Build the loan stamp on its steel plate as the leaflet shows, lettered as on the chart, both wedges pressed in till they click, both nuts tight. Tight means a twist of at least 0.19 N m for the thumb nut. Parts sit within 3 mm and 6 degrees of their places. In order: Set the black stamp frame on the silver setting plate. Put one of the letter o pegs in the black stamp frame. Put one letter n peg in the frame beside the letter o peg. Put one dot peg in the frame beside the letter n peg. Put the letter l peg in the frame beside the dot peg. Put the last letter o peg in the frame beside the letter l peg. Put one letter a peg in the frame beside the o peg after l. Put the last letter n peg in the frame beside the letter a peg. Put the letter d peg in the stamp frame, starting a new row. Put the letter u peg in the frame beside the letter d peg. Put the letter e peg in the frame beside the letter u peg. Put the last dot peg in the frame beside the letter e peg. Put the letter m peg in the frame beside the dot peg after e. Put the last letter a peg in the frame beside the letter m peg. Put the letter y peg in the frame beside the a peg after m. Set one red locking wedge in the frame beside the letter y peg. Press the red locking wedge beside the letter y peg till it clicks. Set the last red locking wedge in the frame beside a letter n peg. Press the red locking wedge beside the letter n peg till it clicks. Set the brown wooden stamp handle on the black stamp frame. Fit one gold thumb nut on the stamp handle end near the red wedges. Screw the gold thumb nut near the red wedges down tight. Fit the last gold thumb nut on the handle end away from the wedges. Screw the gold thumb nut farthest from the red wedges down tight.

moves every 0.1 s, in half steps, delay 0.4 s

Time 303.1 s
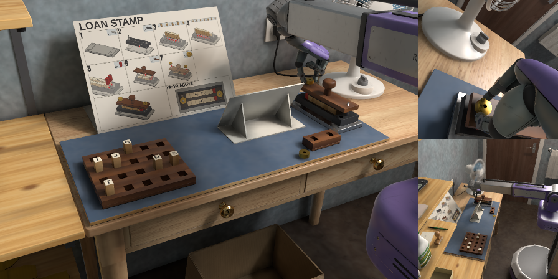C530 R574618542499600501600500508004t514529622i516564623m507533570r492529564l483531557e554565511

hold
R501498498499496502500t502506498i501494499r500500499l500501500
R501498498499486502500t499500500i500499500r501500500l501500500
R501498498499450502500t500499500i500501500r500500501l500499500
R500498500500414500500r499500500l500499500
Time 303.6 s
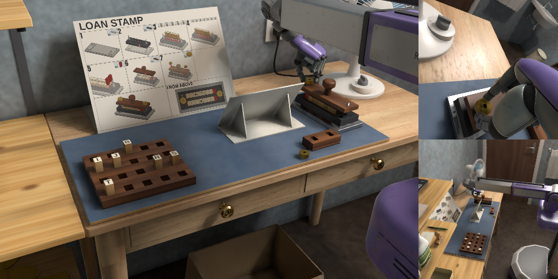C530 R573618542501600501595500467004t515530622i516565623m507533570r492529564l483531557e553565523

R501498498500394500500t500499500i500501500r499500500
R501498498501388498500
R502496496503388499500t500495500i500505500m500500501l501501501
R502496496502388501500t500494500i500507500m500502505r500500504l501499504
R502496496502388501500i500505500m500501510r500502509l500501507
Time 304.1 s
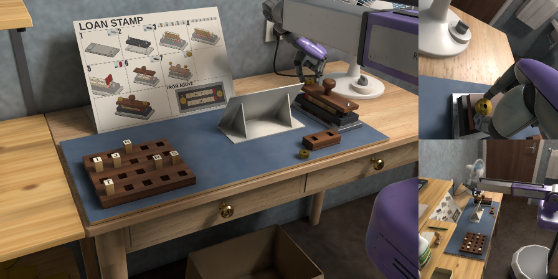C530 R573618542500600500600500507007t515528622i516567623m507533570r492529565l483530556e555565510

R501496498502388501500t500498500m500502512
R501496498502388501500i499500500r499501506l499502509
R503496499501388503500m500501503r499501505
R504498500501388503500t500501500m500501503r500501503l500501502
R504496502501390503500r500501502l500501502
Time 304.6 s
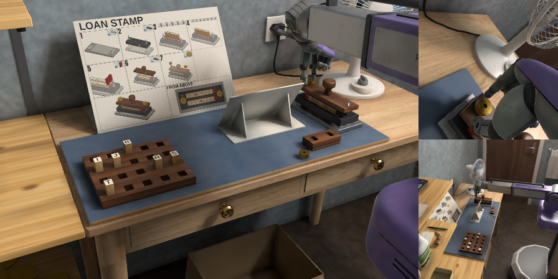C530 R573618542500600499559501580016t515522622i516573623m507534575r492529569l483530560e567565494

R502496501501388503500m499501503l500501503
R502496501500388504500
R502496501500388504500
R502496501500388504500
R500496500499386502500m500500501
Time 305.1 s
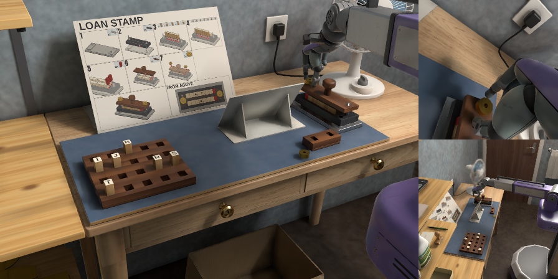C530 R573618541502600499468502595016t515522622i515573623m507535585r491531577l482532568e588564492

R500496500499394502500
R500496500497430503500
R503496499497470503500
hold
R501498498
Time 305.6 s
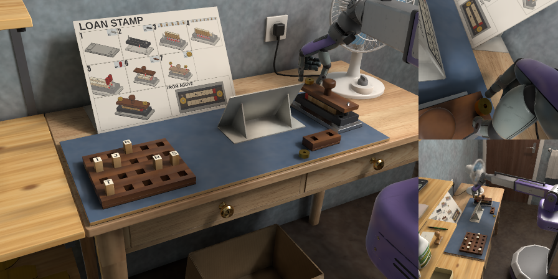C530 R573618542501600501404501529016t515523622i515573623m506536586r491531578l482532570e601565512

hold
Rt500504500i500494500
Rt500505500i501493500
Rt500505500i501493500
Rt500504500i501494499
Rt500504500i500495499
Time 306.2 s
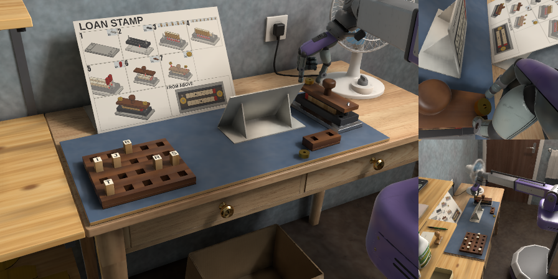C530 R573618542500600500400500499016t515523622i515573623m506536587r491531578l482532570e602565521

Rt500503499m500500499r500500499
Rt501508498i501492499m500499497r500499496l501500498
Rt501512496i502488498m501498496l501499496
R501498498500504500500m501498496r500499496l502499496
R501500498500514500500t501513496i502487497m500498496r500499496l502499496
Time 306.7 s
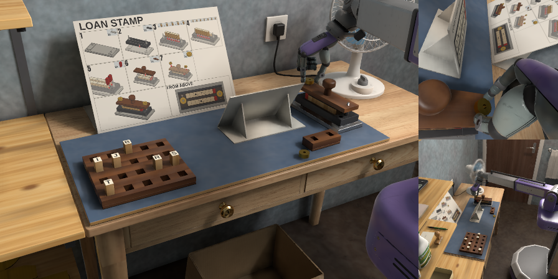C530 R573618542500600500400500499008t515528622i515565622m506536587r491531578l482532570e602565521

R503500499500530500500m500498496r500499496l501500496
R503498497500550500500m500499496r500499496l501499496
R502498496501574498500m500499496r500499496l501499496
R501500498501596498500t502512496m500499496r500499496l501500496
R501500498503610499500m500499496r500499496l500500497
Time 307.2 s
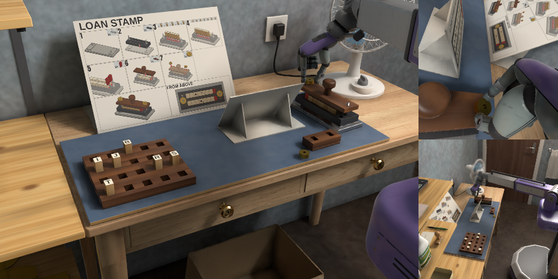C530 R573618542500600499400500508005t514529622i516564623m506533581r492530573l483531564e602565518

R502498496503614499500t503512497m500499496r500499496
R502498496503614499500m500500496r500500496l500500498
R499500497503614499500
R499500497503612499500
R499500497503614499500m500501498r500500497
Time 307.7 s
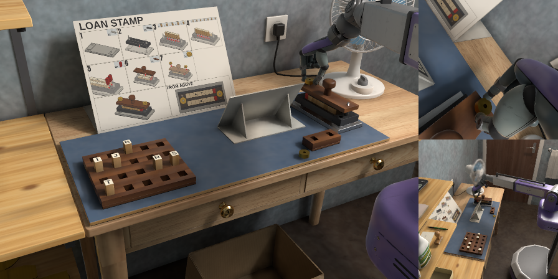C530 R573618542500600499430501571004t514529622i516565623m507532575r492529568l484531558e598565503

R499500497501616498500
R499498497502616496500
R500498500500616496500
R500500500500616496500
R500500500499616497500
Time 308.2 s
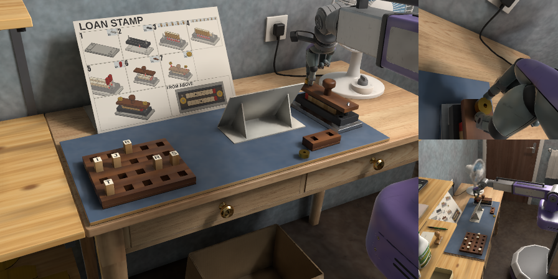C530 R574618542499600499520501598004t515530622i516565623m507532571r492528565l483531556e580565489

R498498499499616497500
R498498499499616497500
R498500499498616499500
R500498500498592499500
R500498500496550498500
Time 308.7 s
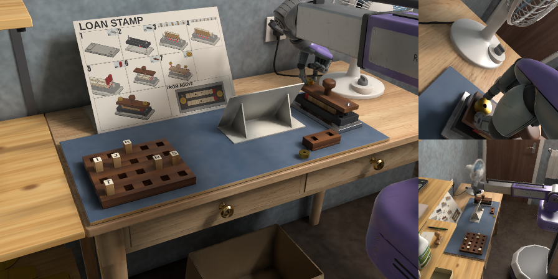C530 R574618541499600501596501529004t515530622i516565623m507533570r492528565l483531556e556565506

hold
hold
R501498498499498502500t503509497i501490498
R501498498499486502500t501503499i500497499r500500499
R501498498500452500500t499500500i500501500r500500501
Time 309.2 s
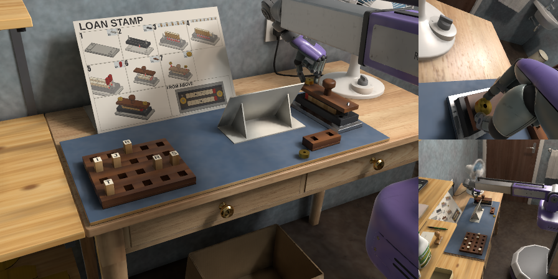C530 R573618542501600500595500468004t515530622i516565623m507533570r492528565l483531556e553565523

R500498500500416500500t499499500r499500500
R501496498500394500500r500500499
R501496498500388500500t499499500i500501500r500500499
R502498496502388501500t500497500i500502500
R502498496502386501500t500494500i500506500m500500504r500500503l500500503
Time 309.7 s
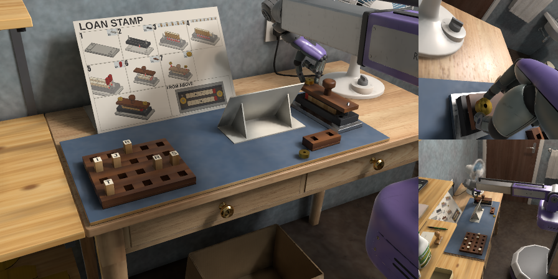C530 R573618542500600500599500488006t515529622i516567623m507533570r492528565l483531556e553565520

R502496496504386502500m500501505r500501506l499500508
R501496498504388502500i499503500m500502511l499500507
R501496498502388501500t501499500i499500500m500501506r499503506l499501509
R503496499501388503500r499502506
R504496500501388503500m500501503l500501505
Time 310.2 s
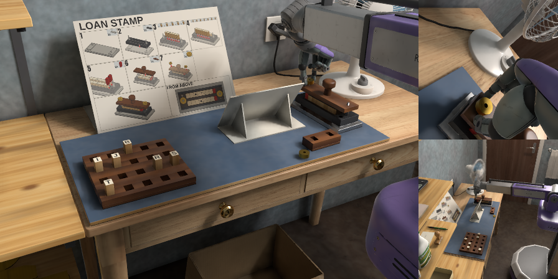C530 R573618542500600498567501574013t514524622i516571623m507533573r492528567l483530558e563565497

R504496500503388503500
R504496502501388503500m500501503r500500502l500501502
R502496501500388504500m499501503l500501502
R502496501498388504500m499501503
R502496501498388504500m500501503
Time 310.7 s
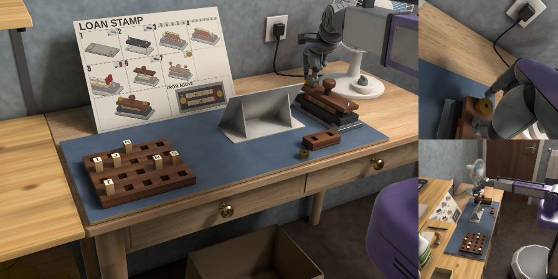C530 R573618541502600499478502597016t515522622i515572623m507534581r491531577l482531568e584565490

R500496500498386504500
R500496500498392504500m500501502
R502496501498430504500
R503496499
R502498496497494501500
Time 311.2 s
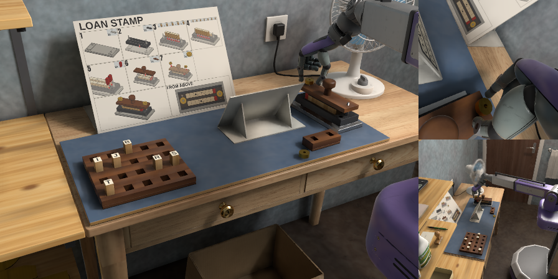C530 R573618542502600500408501538017t515522622i515572623m506536586r491531578l482532570e600565507

R501498498
hold
Rt500504500i500498500
Rt500505500i500497500
Rt500505500i500496500
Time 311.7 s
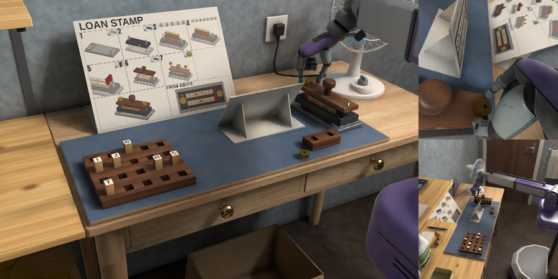C530 R573618542500600500400500498017t515522622i515572623m506537587r491531578l482532570e602565521

Rt500505500i500496500
Rt500504500i500496500
Rt499500500i500496500
Rt500499500i501495500
Rt500505498m500499499r500500499
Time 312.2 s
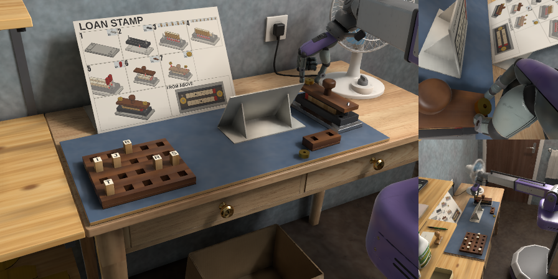C530 R573618542500600500400500498010t515528622i515568623m506537587r491531578l482532570e602565521

Rt501511497i501493499m500498496r500499497l501500498
Rt501515496i501489498r500499496l502499496
R501498498500504500500m500498496r500499496
R502498496500514500500t501512497m500498496r500499496l502500496
R502500496501532498500t500508498i501494499m500498496r500499496l501499496
R501500498501552498500t501507498i501496499m501499496r500499496l501499496
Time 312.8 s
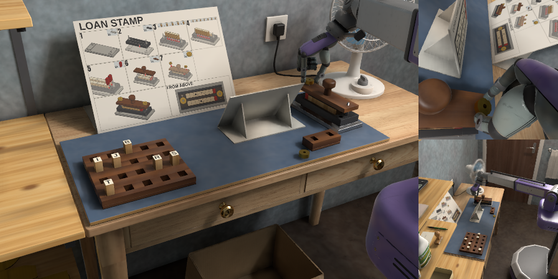C530 R573618542500600500400500498006t515529622i516565623m506535585r491531577l482532569e602565521

R501498498500574500500t502508498i501494499m501499496r500499496l500500497
R501498498502594501500t503509498i501492499m500499496r500499496
R499498497503608499500t503510497i501491498m500499496r500499496l500500498
R499498497503616499500t503511497i501489498m500500496r500499496l501500498
R499500497503616499500t503512496i501488497m500500497r500500496l501500498
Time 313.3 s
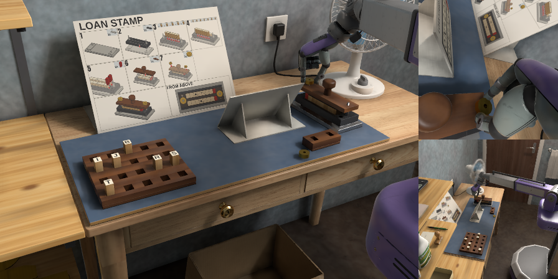C530 R573618542501600499405501531004t514529622i516566623m507533578r492529571l483530561e602565512

R499500497503616499500i501487497m500500497l501500498
R499498497503614499500m500500497r500500497
R498498499503616499500r500500497
R498498499503616497500
R500498500502616496500
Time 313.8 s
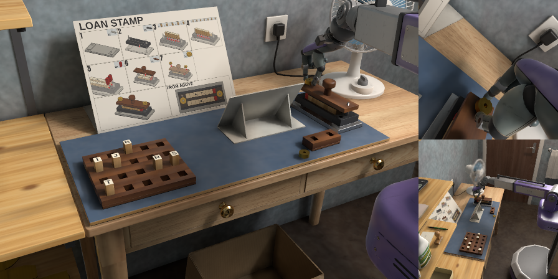C530 R574618542500600498462501592003t515530622i515566623m507532573r492528567l483531558e592565495

R500498500502618496500
R500498500501618498500
R500498500499616497500
R500498500499614497500
R500498500499614497500
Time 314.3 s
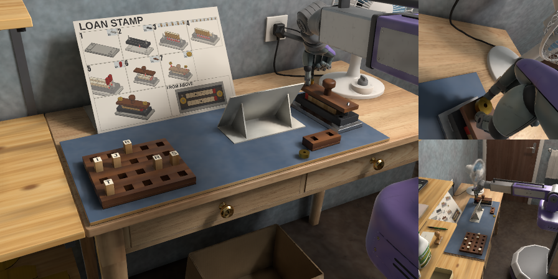C530 R573618542499600499556501583003t515530622i515565623m507532571r492528565l484531557e571565491

R500498500499616497500
R500498500498594499500
R500498500498552499500
hold
hold
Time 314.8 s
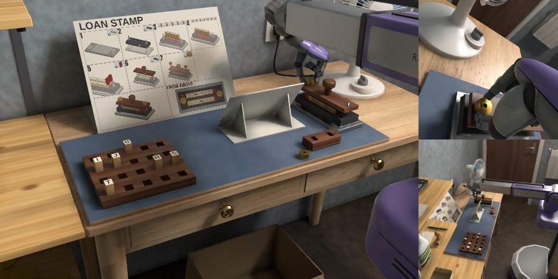C530 R573618542500600501600500500003t515530622i515565623m507532571r492528565l484531557e554565511

Rt503510497i501490498m500500499r500501498
Rt503506499i501494499
R501496498500496500500t501502500i500498500m500501500r500500499
R503496499500486500500t499500500i500499500m500500501r500499500
R503498499500452500500t500499500i500500499
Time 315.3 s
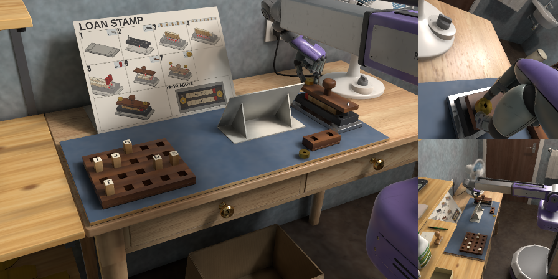C530 R573618542500600500595500468003t515530622i515565623m507532571r492528565l484531557e553566523

R503498499500416500500i500501500
R502498496500394500500t500499500
R500496496500388500500t499498499i500503500
R499496497500388500500t499496499i500503500
R501496498502388501500i500502500r500501500l500500501
